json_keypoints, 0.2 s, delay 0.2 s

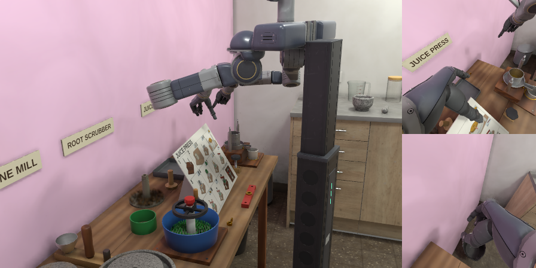R 622 -396 250, 50 22 -84, 39 -92 0, 18, tips 15 23 124, 15 70 125, 6 43 74, -10 40 66, -22 39 60. L 423 -32 303, -9 -33 -94, -96 27 0, 96, tips 15 12 123, 23 -101 126, 6 -106 125, -10 -40 66, -22 -39 59. Base. Camera -513 1294 725, 56 -77 -30, -81 -58 -4
{"right": {"points": [562.5, -421.7, 351.0, 614.9, -378.1, 250.4, 629.9, -413.3, 250.3], "thumb": [15.1, 23.3, 124.0], "index": [14.8, 69.8, 125.1], "middle": [6.4, 43.5, 73.8], "ring": [-9.9, 40.1, 66.2], "little": [-21.5, 39.2, 59.7]}, "left": {"points": [434.3, 7.0, 415.5, 367.3, -16.4, 302.7, 479.0, -48.0, 302.6], "thumb": [14.7, 12.2, 122.9], "index": [23.1, -101.3, 125.7], "middle": [6.3, -106.3, 125.5], "ring": [-9.8, -40.3, 66.1], "little": [-21.5, -39.2, 59.1]}, "base": [0.0, 0.0, 0.000]}

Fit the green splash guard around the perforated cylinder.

{"right": {"points": [562.6, -421.4, 351.5, 614.9, -378.0, 250.7, 630.0, -413.2, 250.7], "thumb": [14.5, 23.5, 124.0], "index": [14.5, 70.0, 125.1], "middle": [5.5, 43.5, 74.0], "little": [-21.3, 39.2, 59.9]}, "left": {"points": [439.0, 103.5, 430.0, 372.4, 83.8, 316.3, 483.7, 51.1, 315.9], "thumb": [14.8, 12.3, 123.4], "index": [23.6, -105.5, 124.7], "middle": [6.3, -106.3, 125.4], "ring": [-9.8, -40.3, 66.2], "little": [-21.5, -39.4, 58.5]}}
